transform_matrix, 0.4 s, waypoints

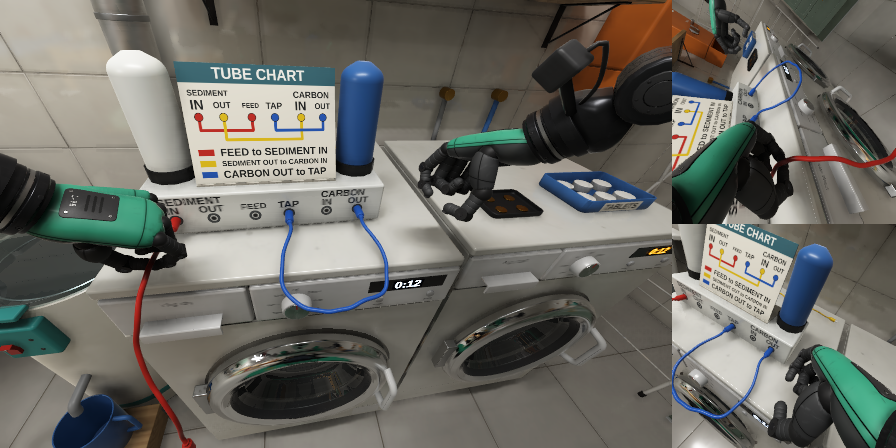R 489 -233 116, -6 33 -94, 98 17 0, 17, tips 17 25 107, 17 69 107, 7 43 75, -10 40 66, -22 39 60. L 492 153 48, 30 4 -95, -15 99 -1, 0, tips 17 -40 106, 19 -49 108, 6 -44 63, -10 -41 57, -21 -41 52. Base. Camera 220 -19 319, 76 -19 -62, -20 -98 6
right matrix: -0.165 0.985 -0.055 0.489 0.926 0.174 0.334 -0.233 0.339 0.004 -0.941 0.116; gripper: 0.017; thumb: 0.017 0.025 0.107; index: 0.017 0.069 0.107; middle: 0.007 0.043 0.075; ring: -0.010 0.040 0.066; little: -0.022 0.039 0.060
left matrix: -0.943 -0.152 0.295 0.492 -0.147 0.988 0.037 0.153 -0.297 -0.009 -0.955 0.048; gripper: 0.000; thumb: 0.017 -0.040 0.106; index: 0.019 -0.049 0.108; middle: 0.006 -0.044 0.063; ring: -0.010 -0.041 0.057; little: -0.021 -0.041 0.052
base: 0.000 0.000 0.000

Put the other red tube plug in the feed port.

right matrix: -0.165 0.985 -0.054 0.488 0.926 0.174 0.334 -0.233 0.338 0.005 -0.941 0.116; little: -0.021 0.039 0.059
left matrix: -0.915 -0.352 0.198 0.464 -0.348 0.936 0.059 0.140 -0.206 -0.015 -0.978 0.096; thumb: 0.019 -0.046 0.103; index: 0.021 -0.044 0.104; middle: 0.006 -0.045 0.063; ring: -0.011 -0.042 0.057; little: -0.022 -0.042 0.051
